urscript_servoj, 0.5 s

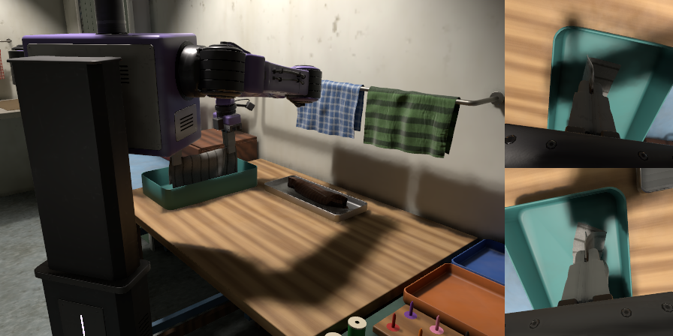R joints 78 31 90 95 -74 -103 -48, 511 -92 134, 7 -5 -100, -57 -82 0, 3. L joints 87 27 77 119 -70 -94 87, 343 25 134, -2 1 -100, 57 82 -1, 3. Torso joints 822. Base. Camera -803 -587 536, 90 29 -32, 30 -95 -1
servoj([1.3588, 0.5400, 1.5627, 1.6576, -1.2907, -1.7898, -0.8391]) # right
rq_move(247) # right
servoj([1.5136, 0.4656, 1.3354, 2.0824, -1.2285, -1.6462, 1.5209]) # left
rq_move(247) # left
set_torso([0.822])
set_base([0.000, 0.000, 0.0000])

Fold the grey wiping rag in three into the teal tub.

servoj([1.4358, 0.4267, 1.5743, 1.5808, -1.2490, -1.8788, -0.7697]) # right
rq_move(243) # right
servoj([1.5964, 0.5660, 1.3809, 2.0949, -1.0717, -1.7213, 1.4425]) # left
rq_move(242) # left
